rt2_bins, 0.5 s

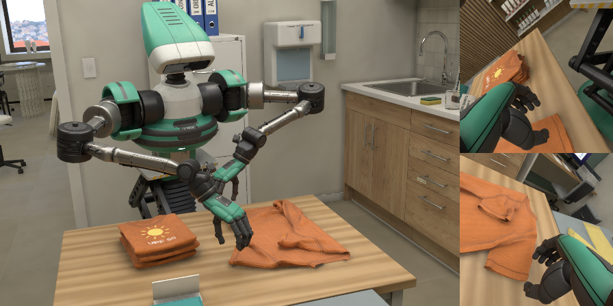R 583 -111 67, 0 0 -100, 78 63 0, 44, tips 15 17 124, 21 76 125, 4 76 125, -13 77 122, -28 79 109. L 310 26 64, -1 1 -100, 14 99 1, 43, tips 15 -18 125, 21 -76 125, 4 -76 125, -13 -77 121, -28 -78 109. Base. Camera 1564 -676 641, -83 48 -28, 51 86 -4

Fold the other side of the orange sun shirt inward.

0 126 128 109 132 122 128 139 128 128 128 128 128 128 128 128 128 128 128 128 128 128 128 127 125 109 131 128 124 139 128 128 128 128 128 128 128 128 128 128 128 128 128 128 128 128 128 128
